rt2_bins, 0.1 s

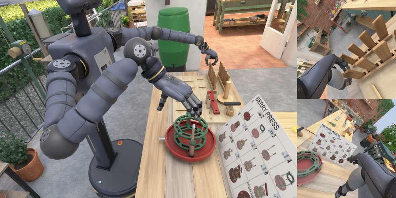R 538 -289 387, 0 0 -100, 100 0 0, 96, tips 15 -12 123, 21 106 124, 4 106 125, -13 107 122, -28 104 102. L 659 586 131, -3 17 -98, -98 -19 0, 24, tips 15 -27 124, 23 -66 125, 6 -67 126, -10 -40 66, -21 -39 59. Base. Camera 598 -703 745, -28 75 -59, 95 28 -10

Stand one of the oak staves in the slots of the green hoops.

0 128 128 128 128 128 128 0 128 128 128 128 128 128 128 128 128 128 128 128 128 128 128 128 128 128 128 128 128 216 128 128 128 128 128 128 128 129 128 128 128 128 128 128 128 128 128 128
